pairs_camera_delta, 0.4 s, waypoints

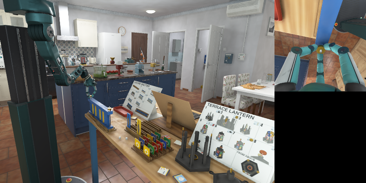R -422 37 1476, -2 97 25, -95 6 -31, 19, tips 0 -17 152, 18 10 152, -13 8 151. Base. Camera 589, 2 -97 -25

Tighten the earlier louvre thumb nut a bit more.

position x=+0 y=-1 z=-1 rotation rx=-0.2 ry=+12.7 rz=+2.8 grip=-15 thumb thumb_x=+0 thumb_y=+20 thumb_z=-11 index index_x=-28 index_y=-16 index_z=-18 middle middle_x=+23 middle_y=-14 middle_z=-16
